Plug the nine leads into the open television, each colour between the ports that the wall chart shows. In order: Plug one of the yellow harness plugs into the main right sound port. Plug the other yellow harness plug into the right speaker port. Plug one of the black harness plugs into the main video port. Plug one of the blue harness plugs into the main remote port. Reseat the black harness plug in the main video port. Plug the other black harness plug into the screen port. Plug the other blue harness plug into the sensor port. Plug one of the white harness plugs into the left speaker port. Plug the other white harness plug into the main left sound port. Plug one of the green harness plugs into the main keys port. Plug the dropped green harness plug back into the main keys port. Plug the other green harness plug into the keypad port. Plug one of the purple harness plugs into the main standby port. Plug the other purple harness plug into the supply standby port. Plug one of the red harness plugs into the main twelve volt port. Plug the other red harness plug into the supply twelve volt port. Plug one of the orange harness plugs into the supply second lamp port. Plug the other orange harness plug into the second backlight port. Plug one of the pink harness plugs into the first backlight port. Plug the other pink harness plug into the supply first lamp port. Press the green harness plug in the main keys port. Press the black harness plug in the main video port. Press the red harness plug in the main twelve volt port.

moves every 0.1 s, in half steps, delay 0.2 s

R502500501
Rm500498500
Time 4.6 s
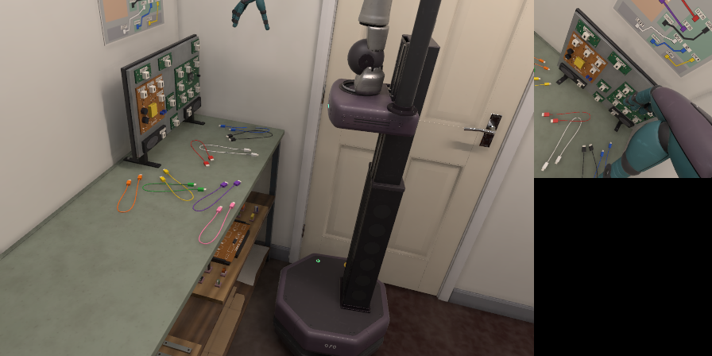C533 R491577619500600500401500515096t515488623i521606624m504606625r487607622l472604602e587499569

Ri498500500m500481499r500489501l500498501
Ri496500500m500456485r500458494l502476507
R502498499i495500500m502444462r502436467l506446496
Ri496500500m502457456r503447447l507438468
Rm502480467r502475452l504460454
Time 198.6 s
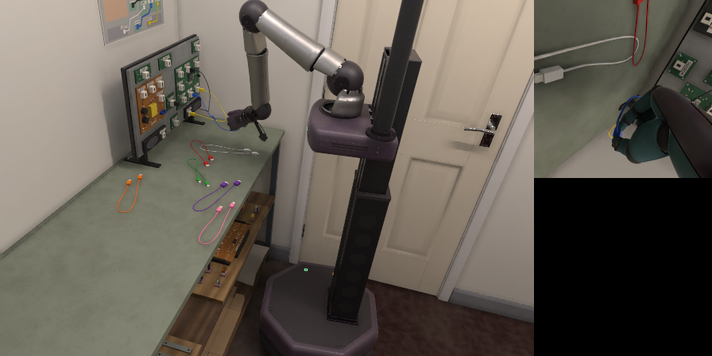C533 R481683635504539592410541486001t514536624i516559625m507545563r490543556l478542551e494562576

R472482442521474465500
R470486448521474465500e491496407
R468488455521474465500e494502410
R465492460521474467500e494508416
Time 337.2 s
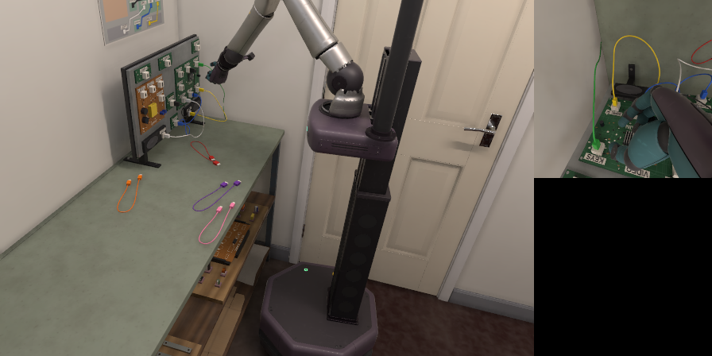C533 R454634662444504583502600497014t515526624i515566625m506543574r490540566l479539560e519535581

R592484397502496501500
R573488422502494501500
R538494466503492503500
R494502521
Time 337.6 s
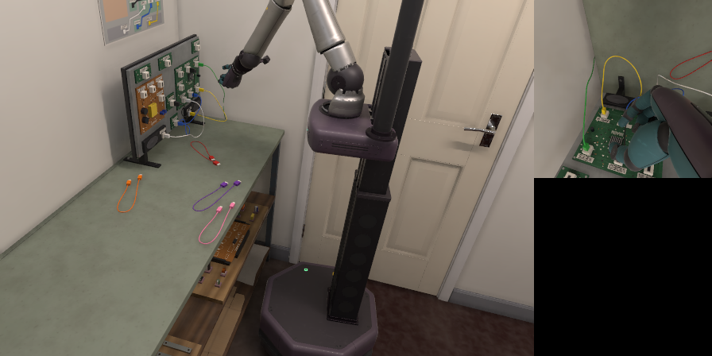C533 R468632646441502581501600498014t515526624i515567625m506543574r490540566l479539560e530526578

R455510566502496501500
R429512590
R417514600502498499500
R416512602
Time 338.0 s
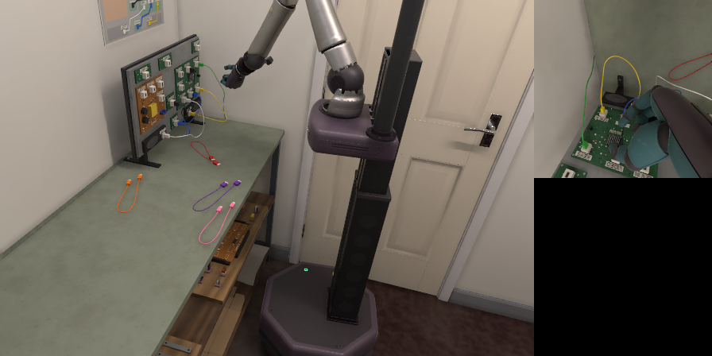C533 R464633653439501579500600500014t515526624i515566625m506543574r490540566l479539560e528529583

R416514604
R420512597
R431510585
R449506559
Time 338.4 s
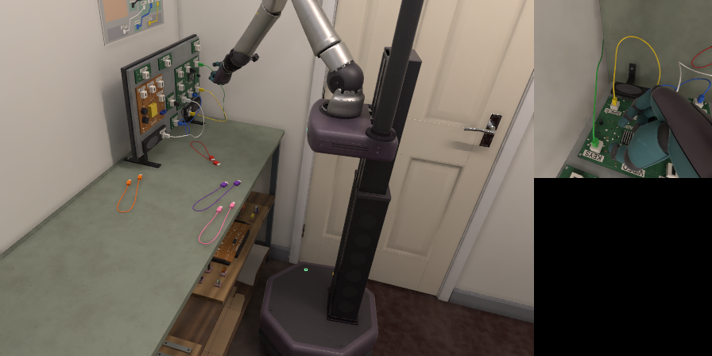C533 R450635669439500579501600500014t515526624i515566625m506543574r490540566l479539560e519538589

R472502533
hold
hold
R502498499
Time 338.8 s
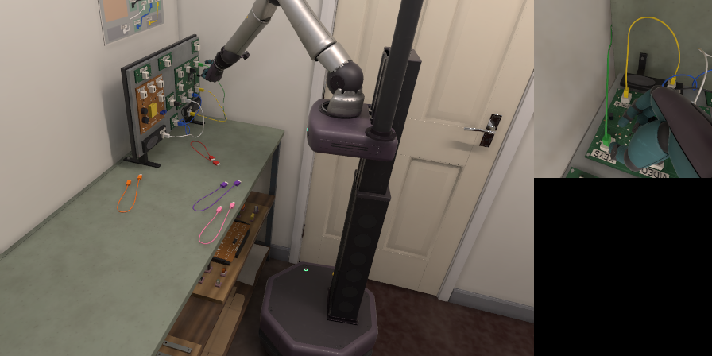C533 R443636677439500579501600500014t515526624i515566625m506543574r490540566l479539560e514544591

hold
R499498502
R488498514501498502500
R478498530
R472498538
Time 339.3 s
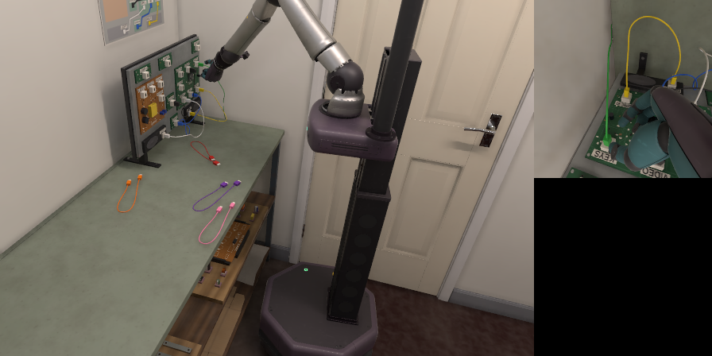C533 R443636678439500579501600500014t515526624i515566625m506543574r490540566l479539560e514544591

R473498535t500505500i500496500
R480498523
Rt500505500i500495500
R497498505t500504500i500495500
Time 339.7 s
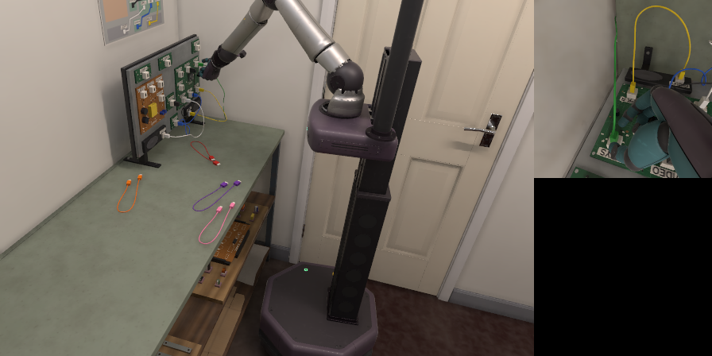C533 R438636683438500579500600500011t515528624i515565625m506543574r490540566l479539560e511548593

Rt500504500i500495500
Rt500504500i501495500
R502498499t500504500i501495500
Rt500505498i501494498m500500499
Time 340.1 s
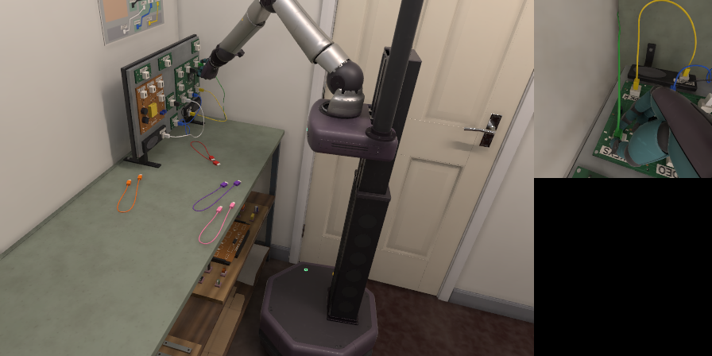C533 R437636684438500579500600500003t515533624i516560626m506544574r490540566l479539560e510549593

Rt501515495i502485494m500500497r500500498l500500498
Rt502524490i504476489r500500497
Rt503525489i505475488m500500497l501500497
Rt503526489i505475488m500500497r500500497
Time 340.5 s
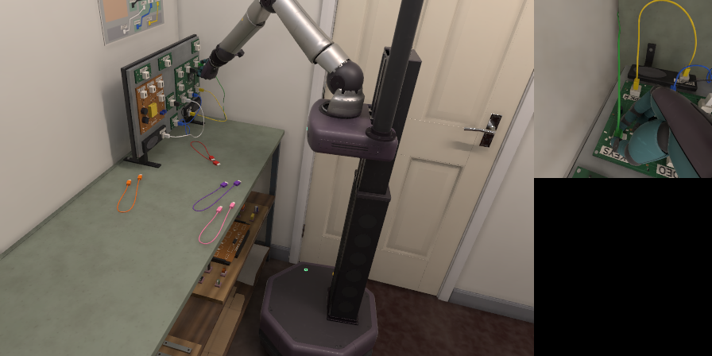C533 R437636684438500578500600500001t515535624i516557625m506544572r490540565l479539558e510549593

Rm500500497r500500497l501501498
Rm500500497l500500498
Rm500500497r500500497l500500498
R506498498
R508498498m500500497r500501497l500501498
R513498496
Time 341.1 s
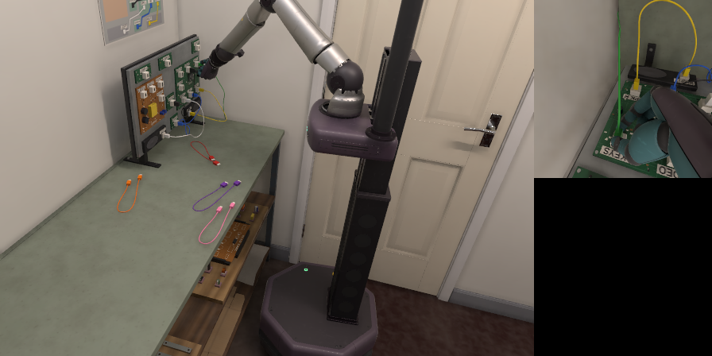C533 R437636684438500578500600500000t515536624i516557625m506544568r490540560l479540555e510549593

R518498497
R522498496m500500497r500501498l500501498
R524500495
R523500493
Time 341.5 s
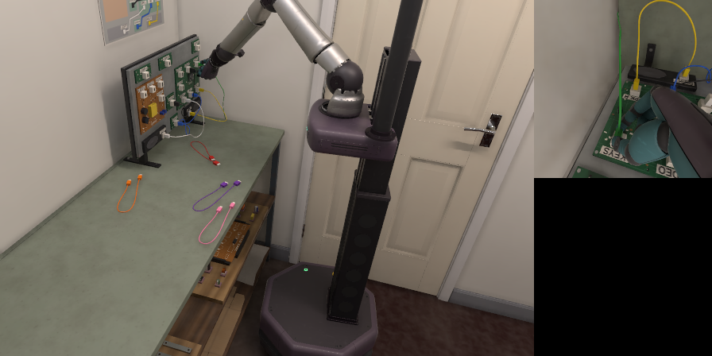C533 R438636684438500578500600500000t514536624i516557625m506544565r490540558l478541553e512548594

R523500493t505525489m500501499r500501499
R517498493
R519498492
R519498492r499502499
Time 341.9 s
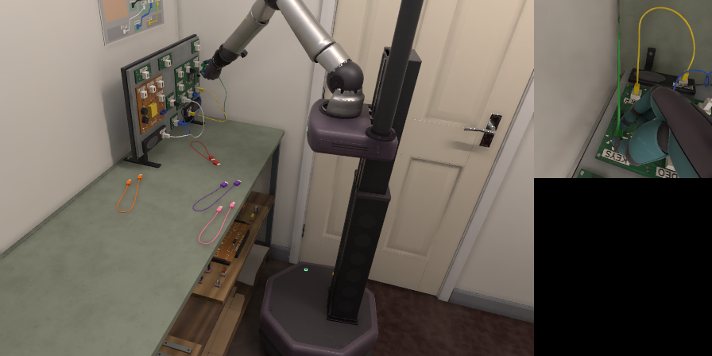C533 R441636684438500579500600500000t514536624i516557625m506545563r490542556l478542551e514547595

hold
hold
hold
hold
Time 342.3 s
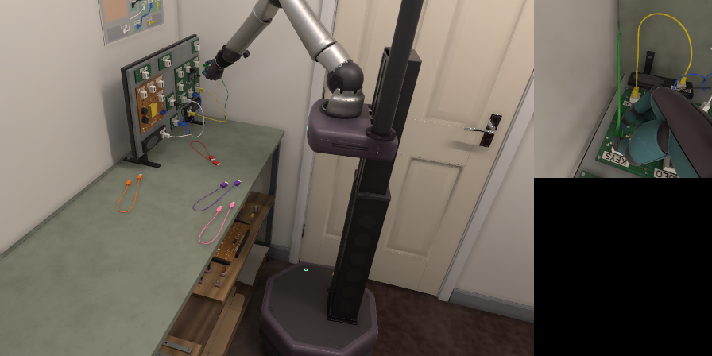C533 R444636683438500579500600500000t515536624i516557625m506545563r490543556l478542551e516545596

R519482494
R536460489e539464497
R552428486e558440485
R558404485
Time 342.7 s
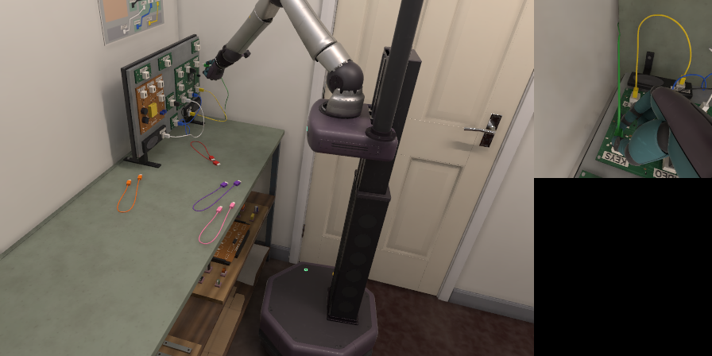C533 R445635682438500578500600500000t515536624i516557625m506545563r490543556l478542551e519543596

R557390483
R557384483
R557382483t504524490
R560376484t500517493i506470486
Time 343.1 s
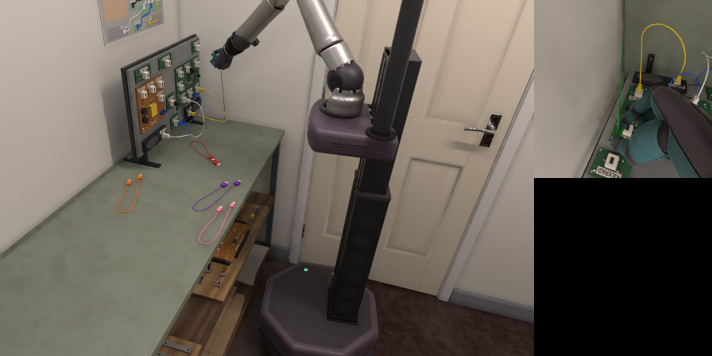C533 R455619680438500578500600500000t519540622i515562626m506545563r490543556l478542551e529532589

R567376480t496515494
R575382478
R586418474t492507497i504482491
R585448479t492508496
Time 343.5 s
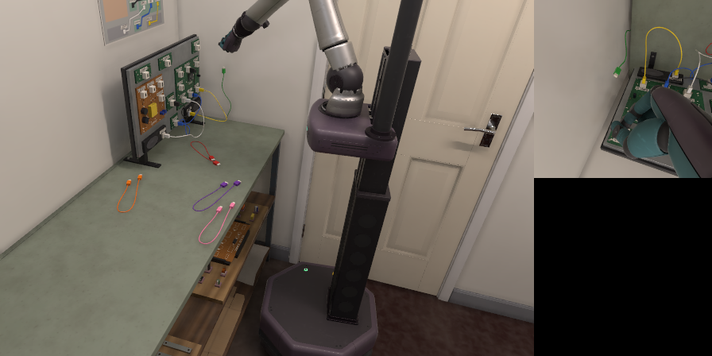C533 R465600677438499578499600501000t527552618i517550622m506545563r490543556l478542551e538522576

R580480482t488489506i499504503m500498512r501497511l501497509
R568500484t488490506
R556512485i500501502r500498509
R545512489i500496500l500500502
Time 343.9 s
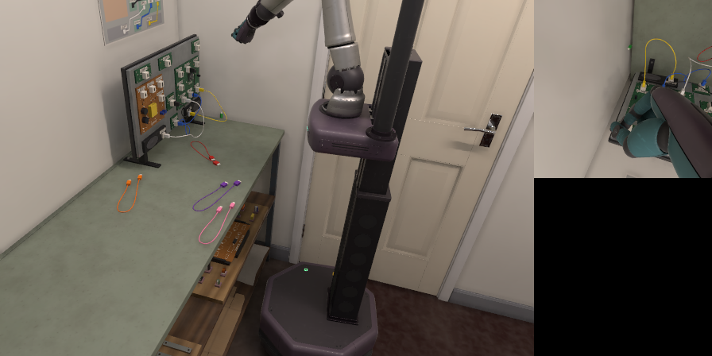C533 R477594674438500578500600500000t524548621i516554625m507543571r490540563l479539558e549517571

R534502490t497502499i501493498m500501498r500500498l500501498
Rt500512495i502485494m500500497r500500497
R511494497t501517493i503482492m500500497r500500497l501500497
Rt500508497i502492497m500500497r500500497l501501497
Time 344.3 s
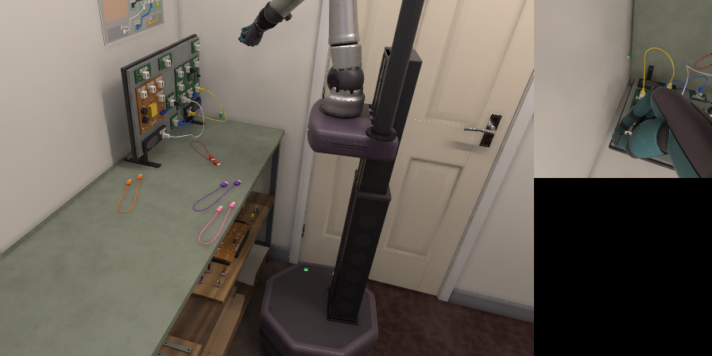C533 R483595672438499579500600501000t516542624i516552625m506544572r490540564l479539558e555516572

Rt499503499i500496499m500500497r500500497
Rm500500497r500500497l500500498
Ri499496499m500500497r500501498l500501498
Rl500500499
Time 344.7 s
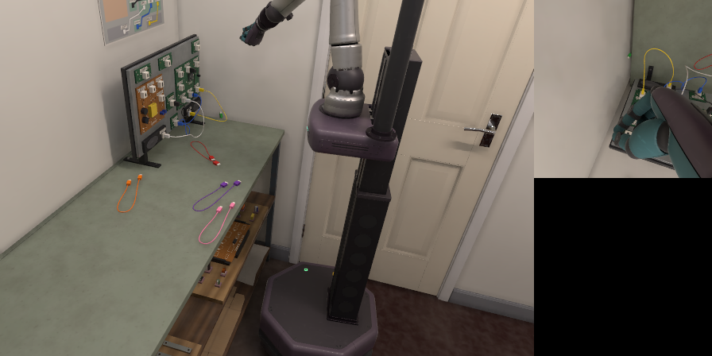C533 R484594672438500578500600500000t516542624i517553626m506544569r490540561l479540555e555516571

Rm500500499
Rm500500501
Rr500500501
hold
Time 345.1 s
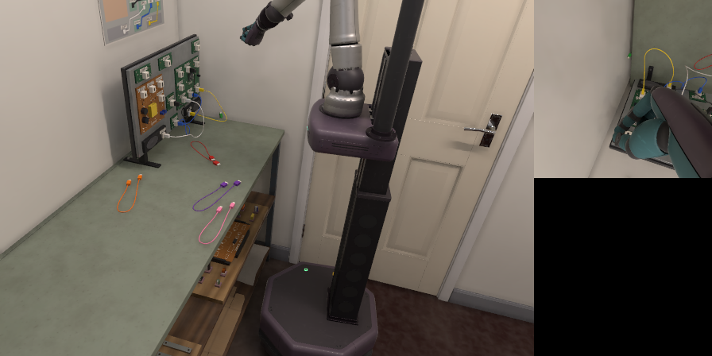C533 R484594672438500578500600500000t515541624i517553626m506544567r490541560l479540554e555516571

Rt500503498l500500501
hold
hold
hold
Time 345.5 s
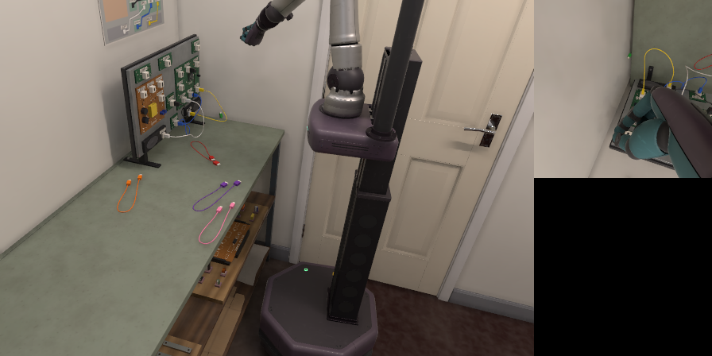C533 R484594672438500578500600500000t515541624i517552626m506544568r490541561l478540555e555516571

Ri501497499
hold
Rt500504499
hold
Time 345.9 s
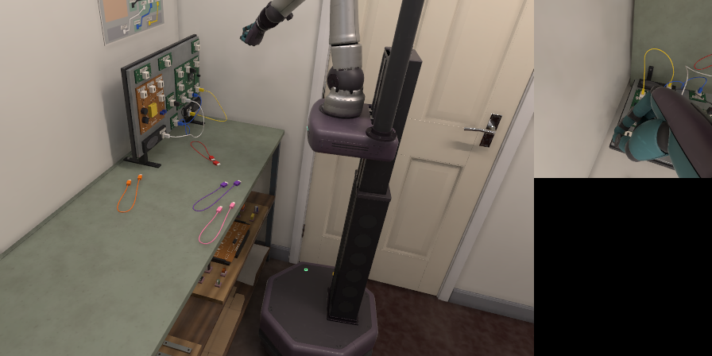C533 R484594672438500578500600500000t515541623i517552626m506544568r490541561l478540555e555516571

hold
hold
hold
hold
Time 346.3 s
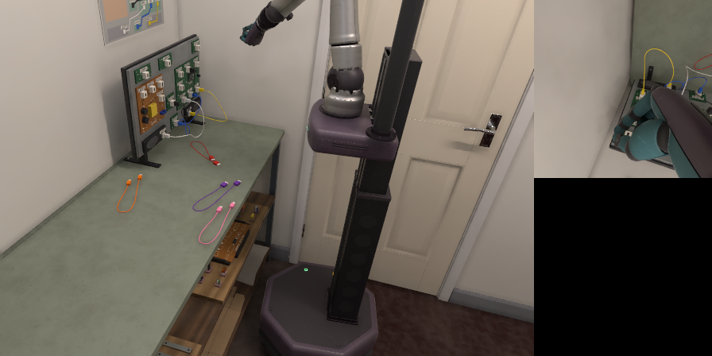C533 R484594672438500578500600500000t515541624i517552626m506544568r490541561l478540555e555516571

hold
hold
hold
Rt500503499
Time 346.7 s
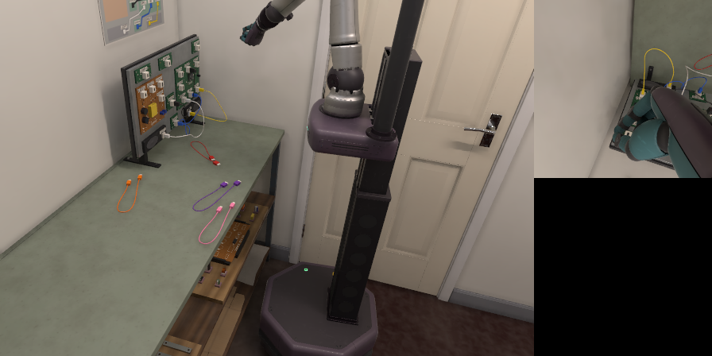C533 R484594672438500578500600500000t515541624i517552626m506544568r490541561l478540555e555516571

hold
hold
hold
hold
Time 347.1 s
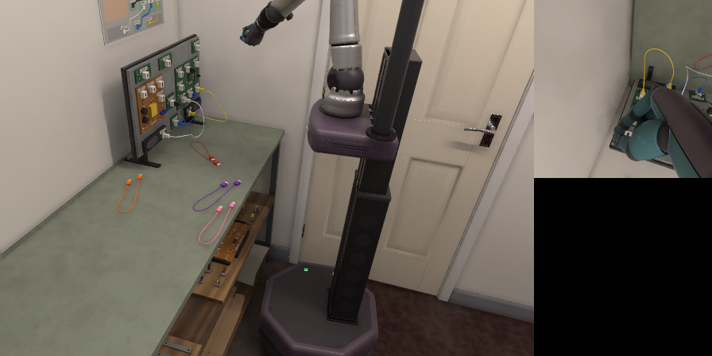C533 R484594672438500578500600500000t516541624i517552626m506544568r490541561l478540555e555516571

hold
hold
hold
hold
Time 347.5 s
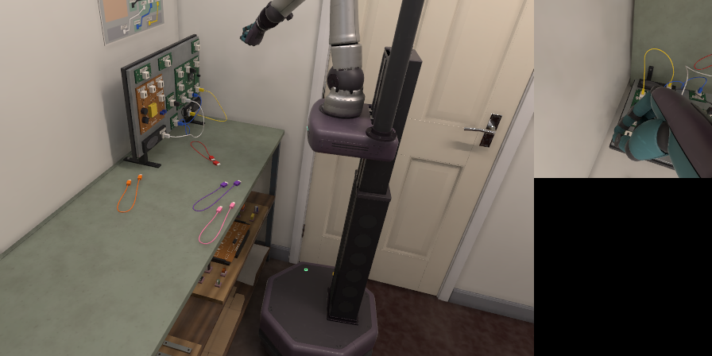C533 R484594672438500578500600500000t516541624i517552626m506544568r490541561l478540555e555516571

hold
hold
hold
hold
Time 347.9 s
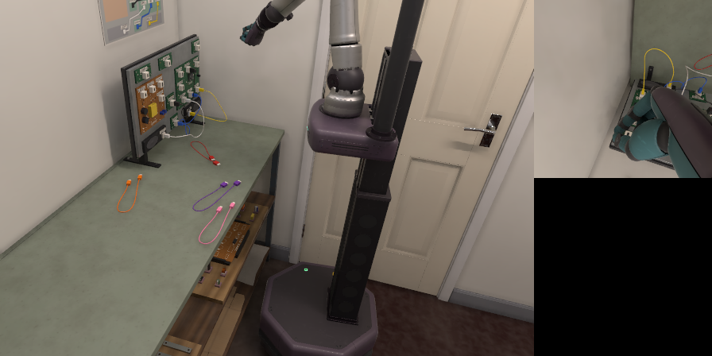C533 R484594672438500578500600500000t516541624i517552626m506544568r490541561l478540555e555516571

hold
hold
hold
hold
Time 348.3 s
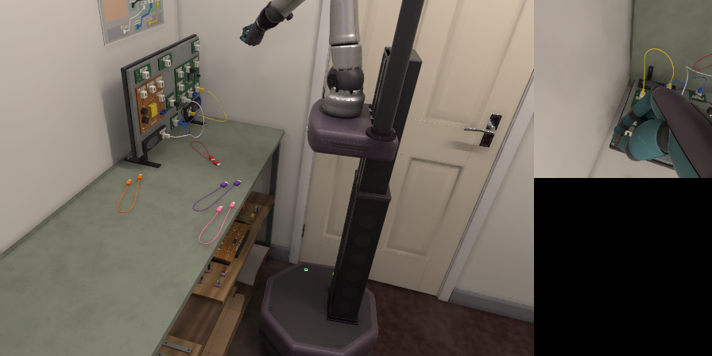C533 R484594672438500578500600500000t516541624i517552626m506544568r490541561l478540555e555516571

hold
hold
hold
hold
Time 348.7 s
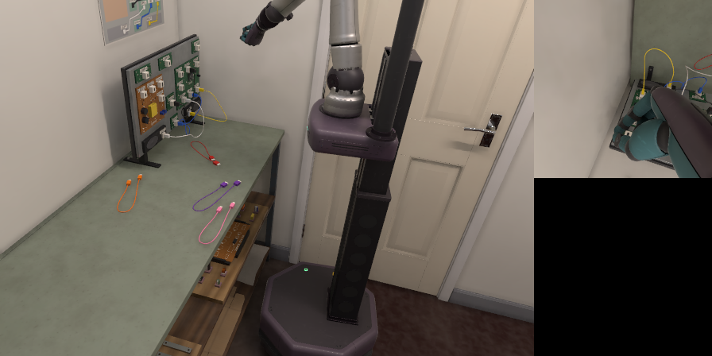C533 R484594672438500578500600500000t516541624i517552626m506544568r490541561l478540555e555516571

hold
R515506494t499502499i500498499
R534512488496502501500t499495500i499505500m500500502r500500502l501500501
R566518476484508503500t499486501i498515501m500500505r500499504l501499503
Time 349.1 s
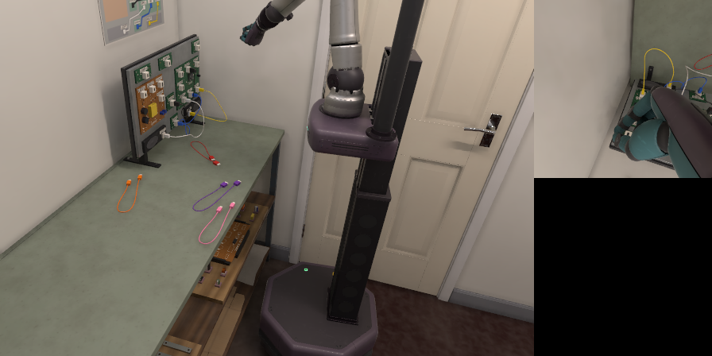C533 R484595672438500578500600500000t515541624i517552626m506544568r490541561l478540555e556516572

R592518466472514504500t499482500i498519500m500500506r500499505l500499504
R604520458462520507500t500486500i499515500m500499503r500499503l500499503
R607520453459524508500m500500502r500500502l500500502
R603522455457526511500
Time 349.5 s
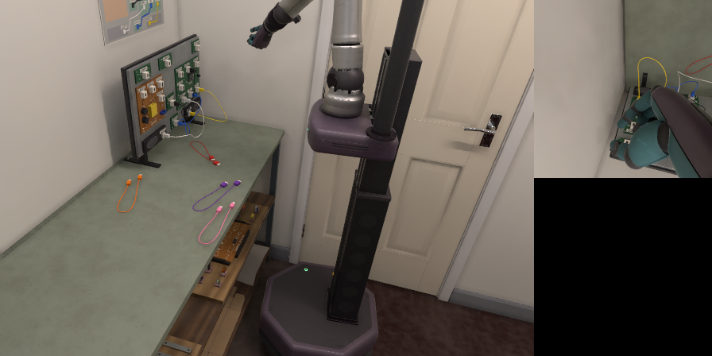C533 R496598667443508582498599489016t514525624i515569626m506543574r490540565l479539559e560514566

R598522456457526511500i499500500
R592524458457526511500t500500501
R585524458458528513500
R582524459458528513500i500499500
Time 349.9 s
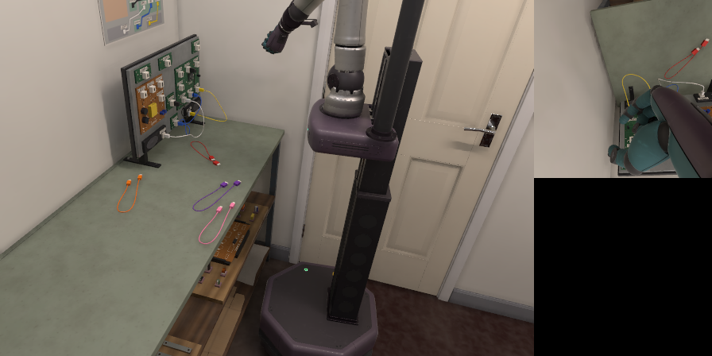C533 R512602660453524585489594467020t515522624i515572626m507543574r490540566l479539560e565513558

R575524459458528514500
R570524460458528514500t500501500
R565524460461528516500
R559524461461528518500
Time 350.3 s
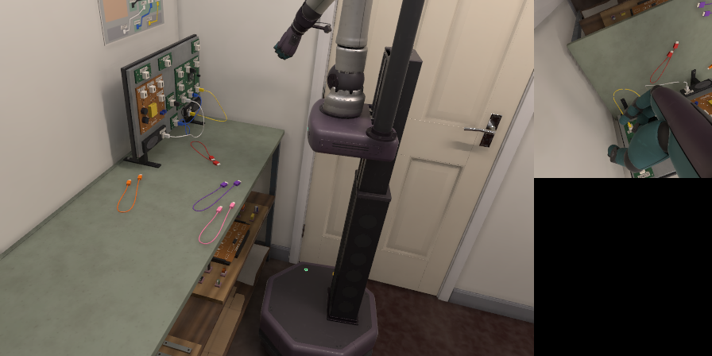C533 R525607653464541584475582449019t515523625i515571626m507543574r490540566l479539560e568513554

R556526463463528517500
R550524464464530519500
R546526465464530519500
R542526467464530519500
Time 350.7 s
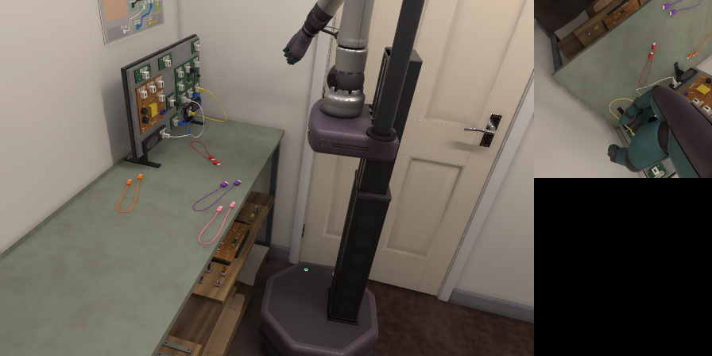C533 R535611647472555579459567439019t515523625i515571626m507543574r490540566l479539560e569513553

R539528470465530521500
R536528473465530521500
R532528474465530523500
R528528475467532522500
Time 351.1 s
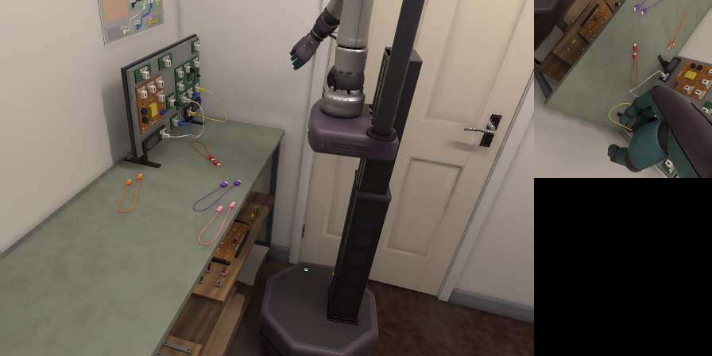C533 R541616641478567571441549436019t515523625i515571626m507543574r490540566l479539560e568513555

R525530478469532522500
R521530481470532524500
R518530484470532524500
R514532485470532526500
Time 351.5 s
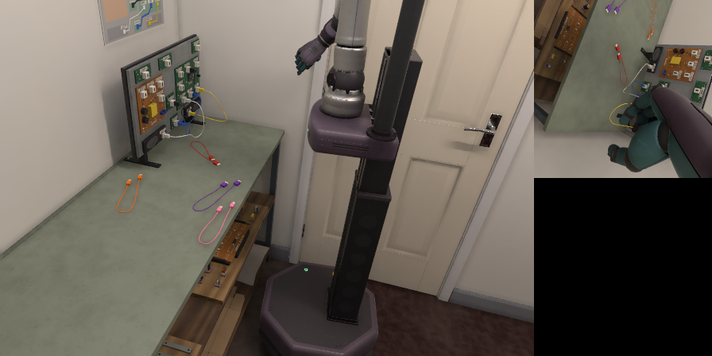C533 R546621637481576562425529441019t515523625i515571626m507543574r490540566l479539560e566513560

R513534488470532526500
R510534491472534525500e496512562
R509536495473534527500e499514565
R507536496474534526500e500516569
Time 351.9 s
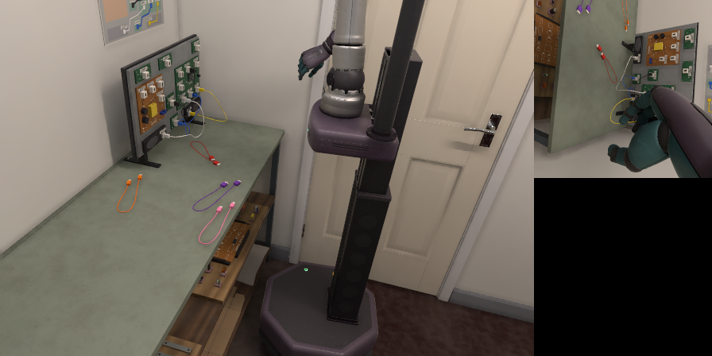C533 R548627635479583552412508452019t515523625i515571626m507543574r490540566l479539560e564514569

R506538498474534526500e499522573
R504538501474534526500
R501542504477534528500
R500542506477534528500
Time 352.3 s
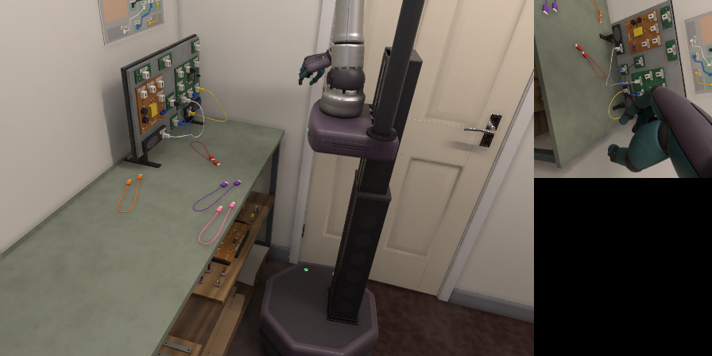C533 R549633634476587543405489470019t515523625i515571626m507543574r490540566l479539560e564517580

R501544510478534530500
R500546513479536529500
R498550515479536529500
R499552517481536529500
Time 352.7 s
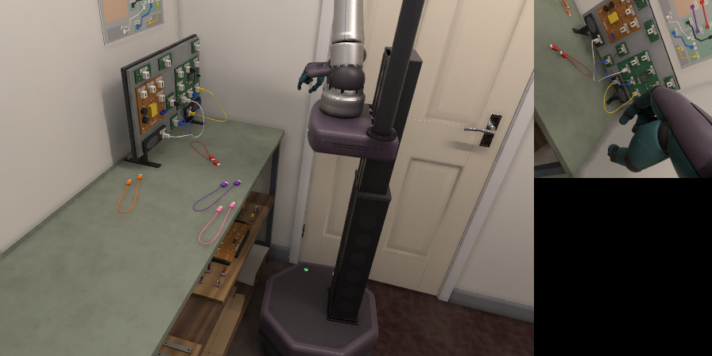C533 R548640635469588537405470491019t515523625i515571626m507543574r490540566l479539560e565523594

R499554517481536529500
R497556520482536530500
R498560521482538530500
R497562526484538530500
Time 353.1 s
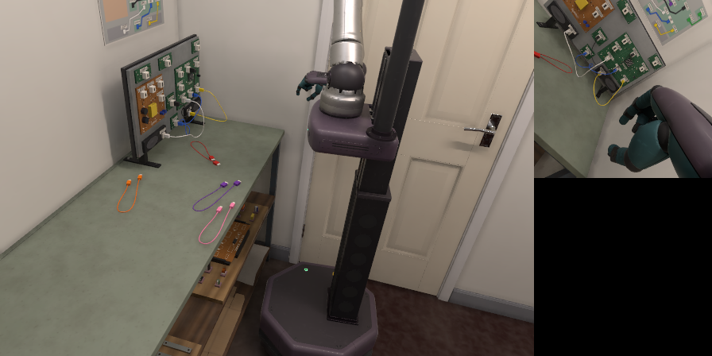C533 R548649638462586535411456514019t515523625i515571626m507543574r490540566l479539560e568533609

R497566526484538530500
R500570527486538529500
R503576524488536529500
R509576516490528522500
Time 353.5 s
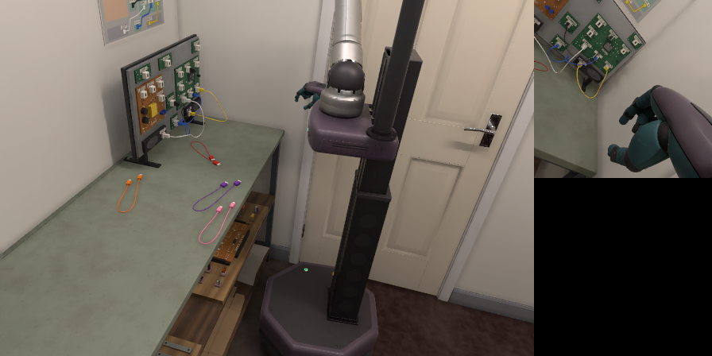C533 R547659643455582535425444536019t515523625i515571626m507543574r490540566l479539560e574547622

R514572506494520514500
R515550500
hold
R503508497501502502500
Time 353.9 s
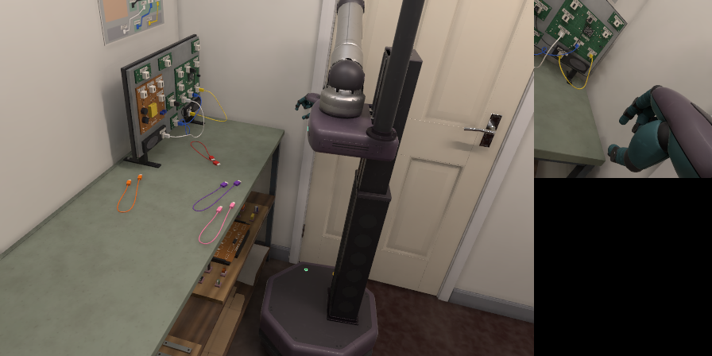C533 R549671645452579537437439548019t515523625i515571626m507543574r490540566l479539560e581562630

hold
hold
hold
hold
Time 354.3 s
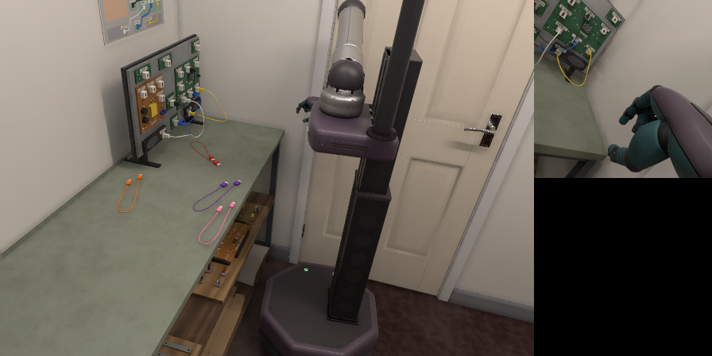C533 R549672645452579538438438549019t515523625i515571626m507543574r490540566l479539560e581564631

hold
R498500499
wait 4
R499500498
R499506498e506504498
R499512498e506512498
R499522498e504520499
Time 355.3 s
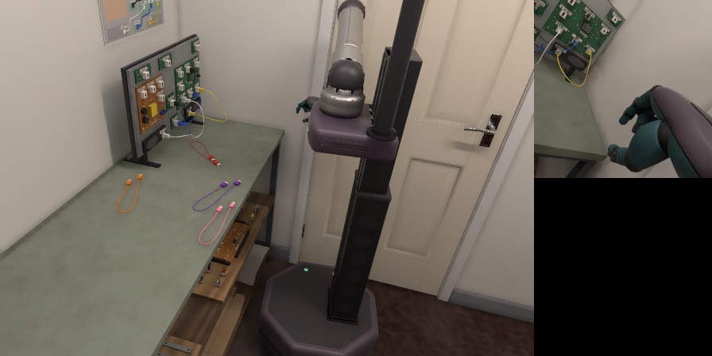C533 R549672645452579538438438549019t515523625i515571626m507543574r490540566l479539560e581564631

R499528498e500528500
R499538498e500538500
R499546498e500546500
R501554498e500554500
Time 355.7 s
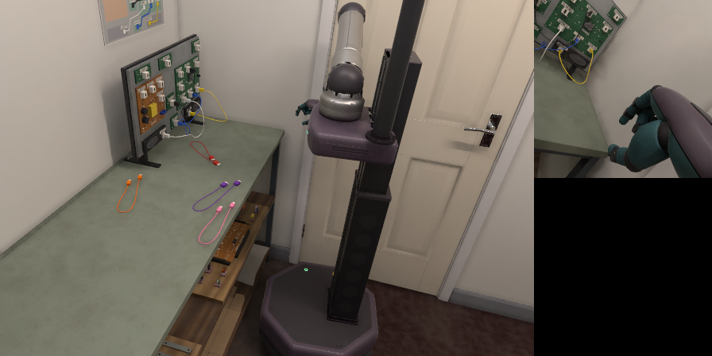C533 R549677645452579538438438549019t515523625i515571626m507543574r490540566l479539560e582568631

R501562498e501562502
R501568498e501570504
R499570498e501570504
R500566500e501568504
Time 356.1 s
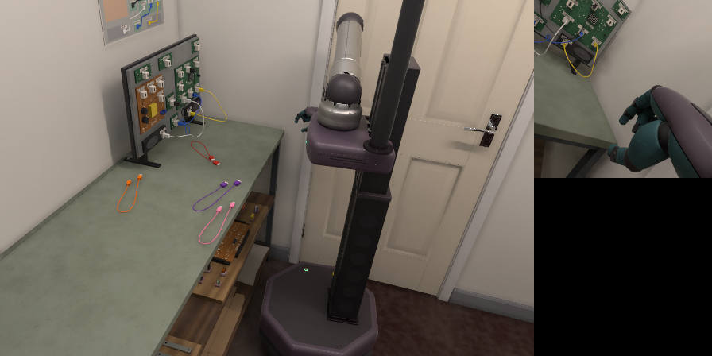C533 R549686645452579538438438549019t515523625i515571626m507543574r490540566l479539560e582578631

R500558500e500558500
R499556498e500556500
R499556498e500556500
R499554498e500554500
